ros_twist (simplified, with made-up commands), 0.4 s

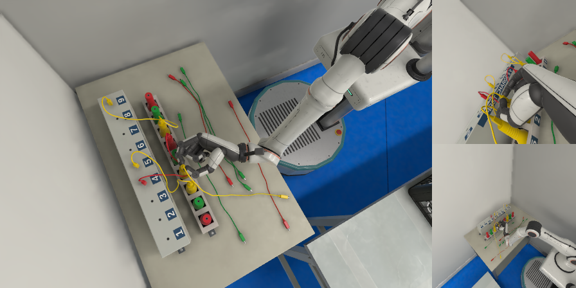R 824 100 131, 97 21 -10, 22 -98 2, 0, tips 26 52 154, 26 80 156, 9 64 89, -15 60 79, -31 59 72. Base. Camera 849 273 891, -20 -25 -95, -89 45 7

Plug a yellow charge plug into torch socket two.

twist: {linear: {x: 0.001, y: -0.001, z: -0.013}, angular: {x: -0.06, y: -0.02, z: 0.00}}
gripper: {position: 0.000}
thumb: {thumb_x: 0.000, thumb_y: 0.000, thumb_z: 0.000}
index: {index_x: 0.000, index_y: 0.000, index_z: 0.000}
middle: {middle_x: 0.000, middle_y: 0.000, middle_z: 0.000}
ring: {ring_x: 0.000, ring_y: 0.000, ring_z: 0.000}
little: {little_x: 0.000, little_y: 0.000, little_z: 0.000}
cmd_vel: {linear: {x: 0.000, y: 0.000}, angular: {z: 0.000}}
